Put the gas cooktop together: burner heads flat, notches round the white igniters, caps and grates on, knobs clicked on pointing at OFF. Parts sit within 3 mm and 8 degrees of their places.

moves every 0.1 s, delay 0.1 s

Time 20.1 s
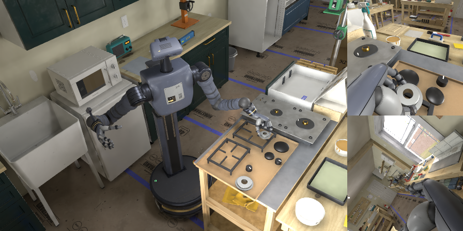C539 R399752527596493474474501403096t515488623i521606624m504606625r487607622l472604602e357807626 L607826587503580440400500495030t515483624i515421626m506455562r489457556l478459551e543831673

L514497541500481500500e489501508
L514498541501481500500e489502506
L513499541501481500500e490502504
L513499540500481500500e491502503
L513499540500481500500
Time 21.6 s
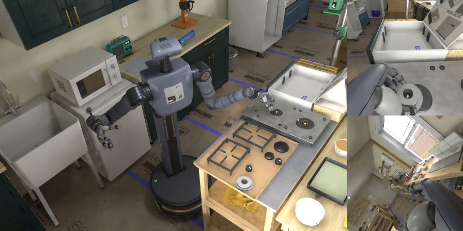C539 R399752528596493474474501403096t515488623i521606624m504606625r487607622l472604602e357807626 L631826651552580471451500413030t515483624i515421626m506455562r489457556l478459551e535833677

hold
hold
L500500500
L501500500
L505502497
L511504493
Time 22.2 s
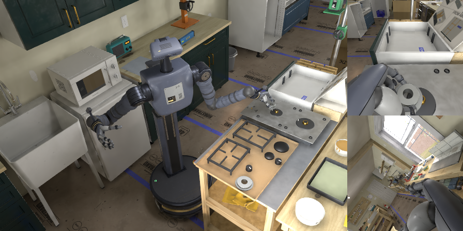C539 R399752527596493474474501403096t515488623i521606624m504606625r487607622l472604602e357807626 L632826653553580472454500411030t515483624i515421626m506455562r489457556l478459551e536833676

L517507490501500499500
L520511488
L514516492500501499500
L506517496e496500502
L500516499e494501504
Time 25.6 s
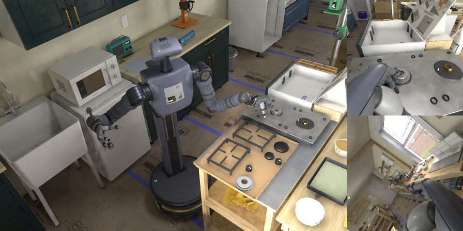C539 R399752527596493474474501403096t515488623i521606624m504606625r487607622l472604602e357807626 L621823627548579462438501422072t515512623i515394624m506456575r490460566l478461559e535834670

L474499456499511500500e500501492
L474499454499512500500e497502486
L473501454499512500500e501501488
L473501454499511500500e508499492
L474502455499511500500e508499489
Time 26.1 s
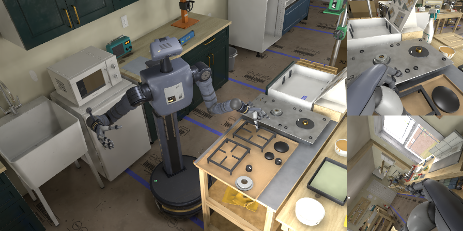C539 R399752527596493474474501403096t515488623i521606624m504606625r487607622l472604602e357807626 L605822601540578452423501437072t515512623i515394624m506456575r490460566l478461559e536834666

L474503455499512500500e501500483
L474504455500512500500e499500481
L473503454500512500500e510497484
L473504455499511500500e510497484
L475506456499511501500e504498481
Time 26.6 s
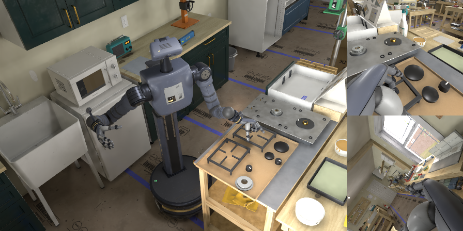C539 R399752527596493474474501403096t515488623i521606624m504606625r487607622l472604602e357807626 L589824576529578444411501455072t515512623i515394624m506456575r490460566l478461559e539833657

L474506455499512501500e510495480
L474506455499512500500e509495480
L474507455499511500500e509494478
L473507454499511500500e510492477
L474507455499511500500e512490476
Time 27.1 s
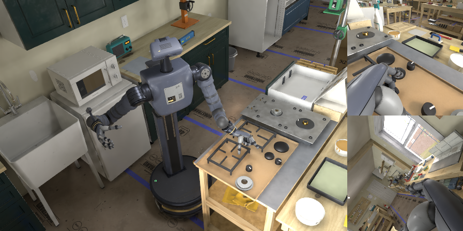C539 R399752527596493474474501403096t515488623i521606624m504606625r487607622l472604602e357807626 L574828551516577439403500475072t515512623i515394624m506456575r490460566l478461559e543831646

L475507457499511501500e512489476
L478507461500510500500e513488478
L481506467500509500500e510489480
L486504476499506501500e509490485
L491502484499504501500e510491490
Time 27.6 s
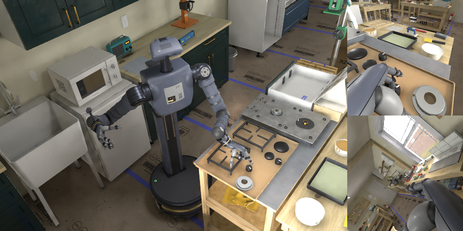C539 R399752527596493474474501403096t515488623i521606624m504606625r487607622l472604602e357807626 L560831529505577436400500492072t515512623i515394624m506456575r490460566l478461559e548825633

L497501493e508495495
L500500499500501500500
L500499500
hold
L500501499
L502505496
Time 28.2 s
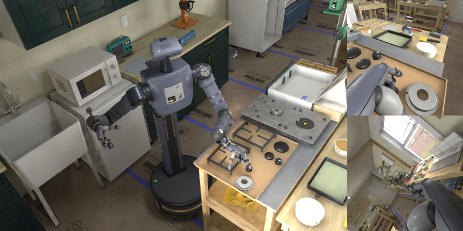C539 R399752527596493474474501403096t515488623i521606624m504606625r487607622l472604602e357807626 L559832526503577436400500495072t515512623i515394624m506456575r490460566l478461559e551823630

L504510490
L506516482
L507521477
L507523478
L505522482
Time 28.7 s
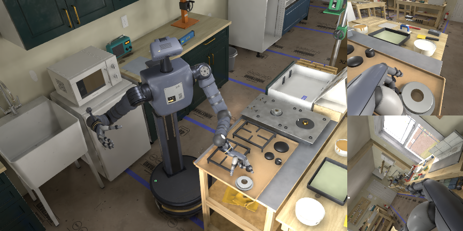C539 R399752527596493474474501403096t515488623i521606624m504606625r487607622l472604602e357807626 L561839519503577436400500495072t515512623i515394624m506456575r490460566l478461559e549822626

L503518488
L501512493
L500506497
hold
L500500500
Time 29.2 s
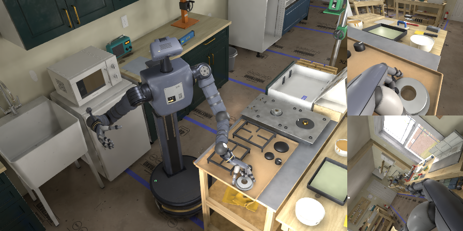C539 R399752527596493474474501403096t515488623i521606624m504606625r487607622l472604602e357807626 L562847513503577436400500495072t515512623i515394624m506456575r490460566l478461559e547821622

hold
Lt500492501i500504501
hold
Lt500493500i500505501
Lt500495500i500508501
Lt500496501i500506502
Lt500490502i500511502m500500498r500500499l501500499
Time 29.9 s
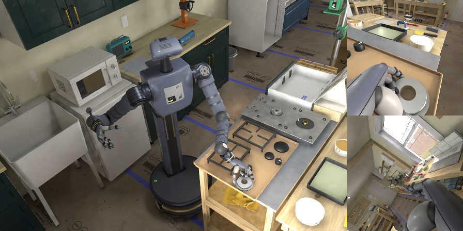C539 R399752527596493474474501403096t515488623i521606624m504606625r487607622l472604602e357807626 L562847513503577436400500495060t515503624i515401625m506456575r490460566l478461559e546821622

Lt500489501i500511501m500500497r500500497l501500498
Lt500489500i500511500m500500497l500500497
Lt499490500i500510500m500500497r500500497
Lt499488500i500512501m500500497r500500497l500500498
Lt499486500i500515501m500500497l501499498
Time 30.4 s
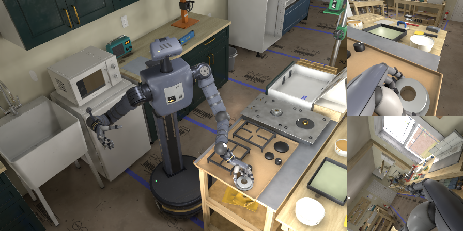C539 R399752527596493474474501403096t515488623i521606624m504606625r487607622l472604602e357807626 L562847513503577436400500495052t516498625i516406626m506456571r490460562l478460556e547821622

L500500500t499485500i500516501m500500497r500499498l501499498
L500495500t499484500i500518501m500500497r500499498l500499498e504497499
L501488500t500483500i501519501m500500497r500499498
L505479504500499500500t501482500i501520501r500499498l500499498
L510473510500497500500t502480499i501521500m500499498r500499498
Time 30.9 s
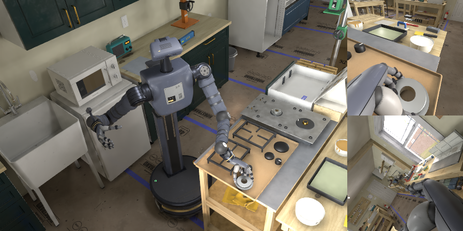C539 R399752527596493474474501403096t515488623i521606624m504606625r487607622l472604602e357807626 L562845513503577436400500495051t515497625i515406626m506456566r490459559l478459553e548820621

L519473519500493500500
L526477528500490500500
L532483533500488500500t501479499i501521500m500500499r500499499l500500499e515501517
L534488535500488500500e516501518
L534491535500487500500e513501519
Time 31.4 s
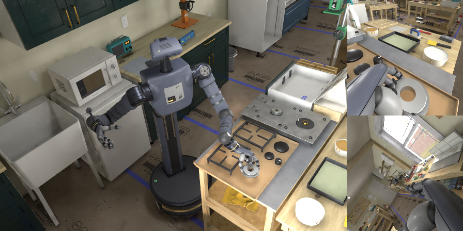C539 R399752527596493474474501403096t515488623i521606624m504606625r487607622l472604602e357807626 L574832524512577437402500481052t515498624i515406626m506455564r490458557l478458552e553820626

L534492535500487500500e512501518
L534493536500487500500e512500518
L535493536500487500500e511499518
L535493535500487499500e511498517
L534494535500487499500e511498517
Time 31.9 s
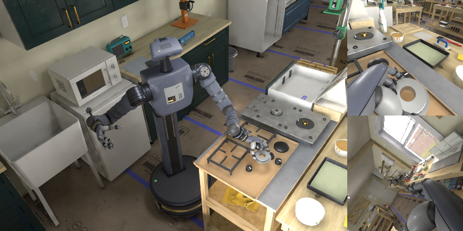C539 R399752527596493474474501403096t515488623i521606624m504606625r487607622l472604602e357807626 L594828544527577442409499458052t515498624i515406626m506455563r490457556l478458551e561820637

L534495536500487500500
L535496536500487500500
L535497535500487500500
L534497535500487500500e511495515
L535497536501487500500
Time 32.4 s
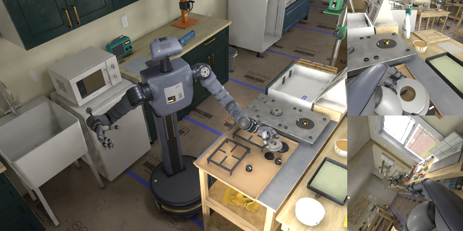C539 R399752527596493474474501403096t515488623i521606624m504606625r487607622l472604602e357807626 L615826564540576450422499437052t515498624i515406626m506455563r490457556l478458551e566819646

L535499536501487500500
L535499535500487500500
L535499535500487499500e509494512
L534500535500487499500e510492512
L534500536500487500500e509493510
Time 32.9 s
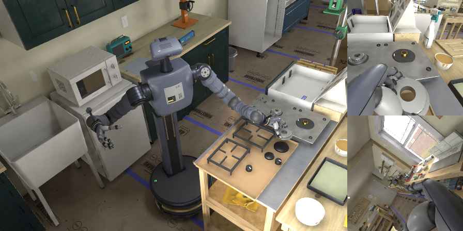C539 R399752527596493474474501403096t515488623i521606624m504606625r487607622l472604602e357807626 L635825583552577462440500420052t515498624i515406626m506455563r490457556l478458551e571816653

L535501536500487500500e509493507
L535501535500487500500e509492506
L535501534500487500500e509491504
L533501534500488500500
L529501530500489500500
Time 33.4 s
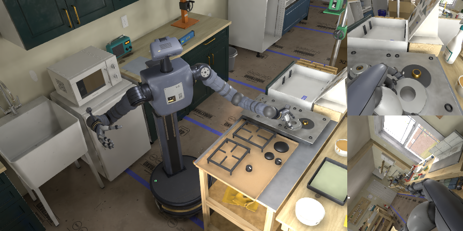C539 R399752527596493474474501403096t515488623i521606624m504606625r487607622l472604602e357807626 L655826603559577475462500408052t515498624i515406626m506455563r490457556l478458551e577812657

L525500525501491500500
L518500518501493500500
L512500512500495499500
L505500506
hold
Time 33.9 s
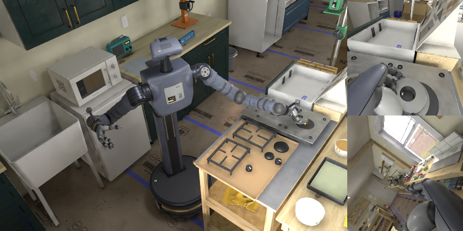C539 R399752527596493474474501403096t515488623i521606624m504606625r487607622l472604602e357807626 L668826616562577485477500403052t515498624i515406626m506455563r490457556l478458551e580808656

hold
hold
L505501499
L512503497500500501500
L519506495501500502500
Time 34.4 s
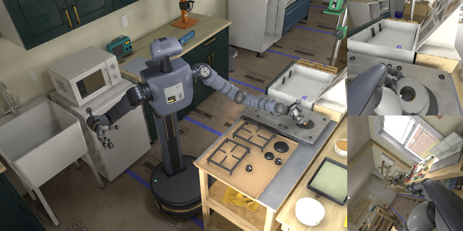C539 R399752528596493474474501403096t515488623i521606624m504606625r487607622l472604602e357807626 L670827616563576485477500403052t515498624i515406626m506455563r490457556l478458551e580808656

L521510495
L514514497500500501500
L505517498
L500515500
L499510501
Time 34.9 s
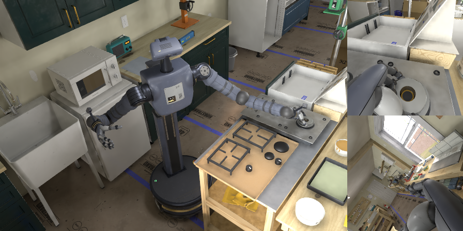C539 R399752527596493474474501403096t515488623i521606624m504606625r487607622l472604602e357807626 L677834614561578486477500403052t516498624i515406626m506455563r490457556l478458551e582804648

L500505500
hold
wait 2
L500501500t500482501i500519501
Lt500493502i500508502m500501504r500500503l501502502
Lt500506501i500496501m500500507r500503505l500501504
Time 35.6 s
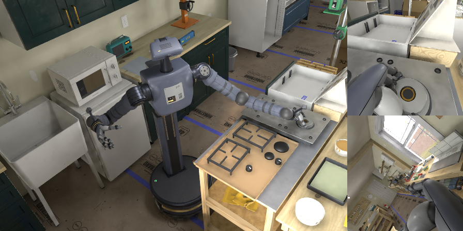C539 R399752527596493474474501403096t515488623i521606624m504606625r487607622l472604602e357807626 L677836614561578486477500403052t516498625i515406626m506455563r490457556l478458551e581805648

Lt499511499i500492499m500501509r500502505l500502505
Lt499511498i500491498m500501507
Lt499509498i500493498r500500502l500500502
Lt499503499r500500502l501500502
Lt500499500i499500500r500500502
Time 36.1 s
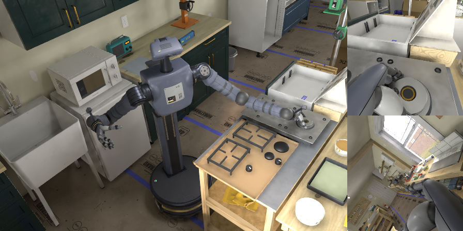C539 R399752527596493474474501403096t515488623i521606624m504606625r487607622l472604602e357807626 L677837614561578486477500403069t515510624i515396624m506457574r490460563l478461557e581805648

Li500502501r500500502l501500502
Lr500500502l500500502
hold
L499496501t500504499i500497499
L496491501
L492484500501501501500i500497499e502499510
L486476499501503502500
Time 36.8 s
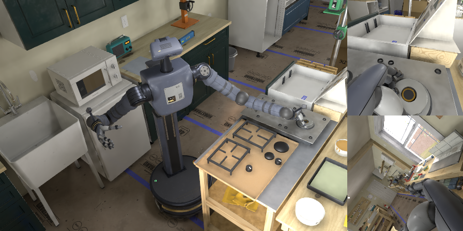C539 R399752527596493474474501403096t515488623i521606624m504606625r487607622l472604602e357807626 L677835614561578486477500403071t515512623i515396624m506457574r490460566l478461560e581805649

L481475495502507504500
L476480490504511507500
L474485487505513509500
L475492485505514510500
L477497484505515510500
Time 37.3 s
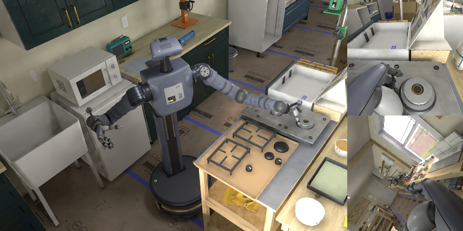C539 R399752528596493474474501403096t515488623i521606624m504606625r487607622l472604602e357807626 L665824610551584482462503407072t515513623i515394624m506457574r490460566l478461560e582806655

L477499483505515510500
L477501483505514509500
L477503483506514509500e501498501
L477504483507515508500
L478504483507515508500
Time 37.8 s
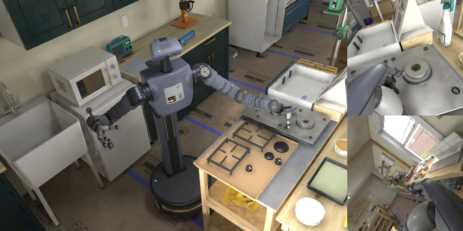C539 R399752527596493474474501403096t515488623i521606624m504606625r487607622l472604602e357807626 L651824601529594481438503422072t515513623i515394624m506457574r490460566l478461560e582806656

L477506483507514508500
L477507483508514507500
L477508483508514507500
L477509483508514507500
L478508484507513506500
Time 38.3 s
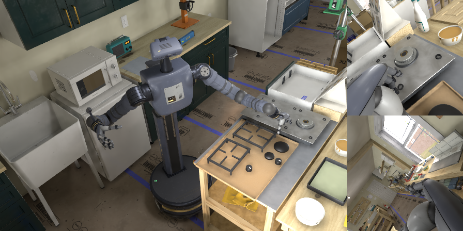C539 R399752527596493474474501403096t515488623i521606624m504606625r487607622l472604602e357807626 L637827592512599490418504443072t515513623i515394624m506457574r490460566l478461560e581807654

L481507486507512506500
L485506489505509505500
L490504492503506503500
L494503495502504501500
hold
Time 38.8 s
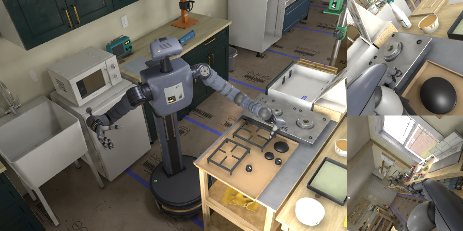C539 R399752527596493474474501403096t515488623i521606624m504606625r487607622l472604602e357807626 L627831586502600500408501460072t515513623i515394624m506457574r490460566l478461560e580807650

L500500500
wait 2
Lm500500501
Li502500500m499499511
Li505500500m498486534
Li507500500m499456546
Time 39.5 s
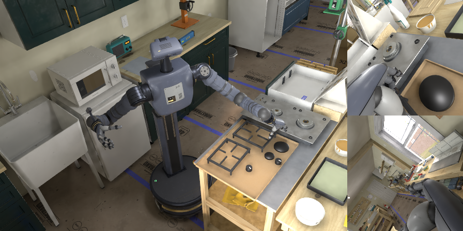C539 R399752527596493474474501403096t515488623i521606624m504606625r487607622l472604602e357807626 L627831586501600500408502461072t515513623i516395624m506457578r490460566l478461560e580807650

Li506499500m501443535
Lm502458513
Lm501477501
hold
hold
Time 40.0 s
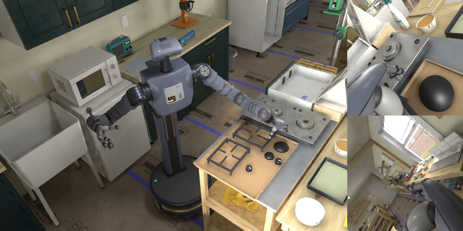C539 R399752527596493474474501403096t515488623i521606624m504606625r487607622l472604602e357807626 L627831586501600500408502461096t515513623i524394624m506399625r490460566l478461560e580807650

L502505496t500498501i500502501m500500501
L504511492
L505519486m500501500
L507525482
L507525483e497500485
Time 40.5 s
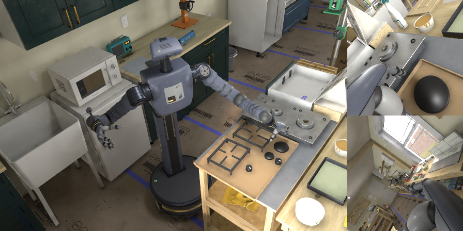C539 R399752528596493474474501403096t515488623i521606624m504606625r487607622l472604602e357807626 L628836582501600501408501461096t515511623i524395625m506395626r490460566l478461560e578808646

L506522486500500500500
L504517490
L503512494
L501505497
hold
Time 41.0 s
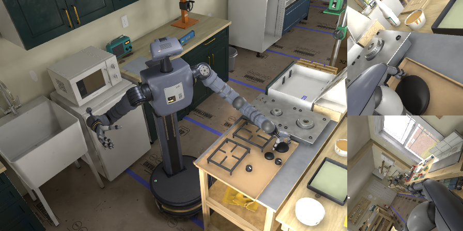C539 R399752527596493474474501403096t515488623i521606624m504606625r487607622l472604602e357807626 L631847575501600501408501461096t515511623i524396625m506395625r490460566l478461560e576808640

L500500501
hold
L500500500
hold
Lt500494501i500505501m500505500
hold
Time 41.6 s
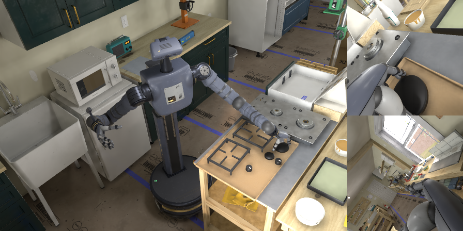C539 R399752527596493474474501403096t515488623i521606624m504606625r487607622l472604602e357807626 L631848575501600501408501461096t515510624i524396625m506396625r490460566l478461560e576808640

Lt500494501i500505500m500505500
Li500504499m500505500
Lt500501500i500499500m500505500
Li500501500m500501500
Lt500494502i500504501m500503500r500500499l501500499
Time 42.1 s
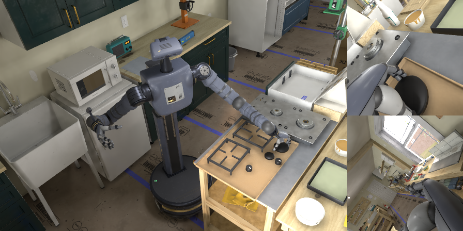C539 R399752527596493474474501403096t515488623i521606624m504606625r487607622l472604602e357807626 L631848575501600501408501461090t515506624i524401625m506402625r490460566l478461560e576808640

Lt500488503i500508501m500506501r500500497l501500497
Lt500485502i500508501m500508500
Lt500486502r500500497l501500497
Lm500508500r500500497
Lt500486502i499507501l500500498
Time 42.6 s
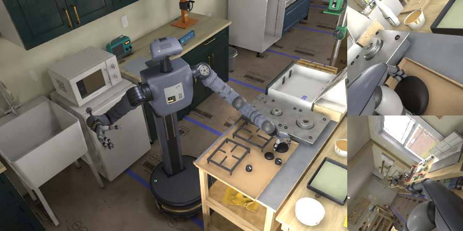C539 R399752527596493474474501403096t515488623i521606624m504606625r487607622l472604602e357807626 L631848575501600501408501461085t515504625i524404626m506404625r490460562l479461556e576808640

Lr500500497l500500498
Ll500500498
Lt501486502r500499497l500499498
L500497500
L500491500
L502483502t500486502r499499499l500499499
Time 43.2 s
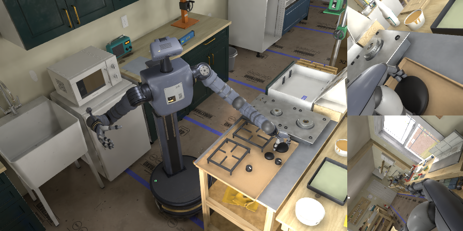C539 R399752527596493474474501403096t515488623i521606624m504606625r487607622l472604602e357807626 L631847575501600501408501461085t515504625i524404626m506404625r490459557l479460553e576808640

L505475505
L510469511500499500500
L518468520500498500500r500499499l500499499
L524470527500497500500
L528475532500496500500
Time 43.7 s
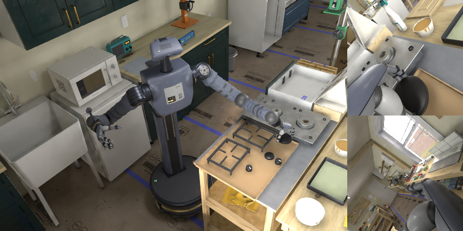C539 R399752527596493474474501403096t515488623i521606624m504606625r487607622l472604602e357807626 L637833581501600501409501459085t515504625i524404626m506404625r490458556l478458551e581804642

L531480534500496500500e514485520
L532485536500496500500
L532488537500496500500
L532492537500496500500
L532495536500496500500
